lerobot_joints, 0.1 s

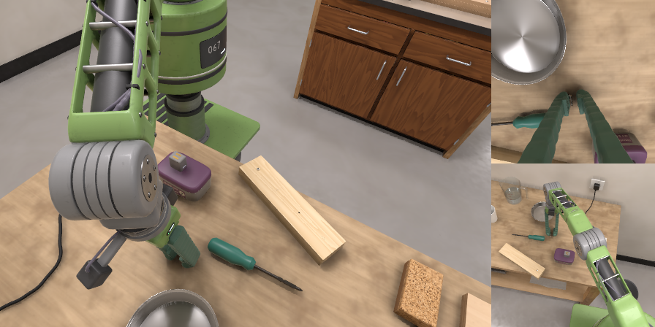R joints 55 79 33 6 80 -153, 517 -577 926, -3 21 -98, -99 -12 1, 16. Torso joints 111. Camera 713 -729 1471, -29 58 -76, 86 51 6
{"j1.pos": 54.7, "j2.pos": 78.7, "j3.pos": 32.5, "j4.pos": 5.6, "j5.pos": 79.7, "j6.pos": -153.1, "grip.pos": 11, "t1.pos": 111.4}

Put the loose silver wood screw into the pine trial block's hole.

{"j1.pos": 54.8, "j2.pos": 78.6, "j3.pos": 32.8, "j4.pos": 5.5, "j5.pos": 79.4, "j6.pos": -153.3, "grip.pos": 11, "t1.pos": 111.5}
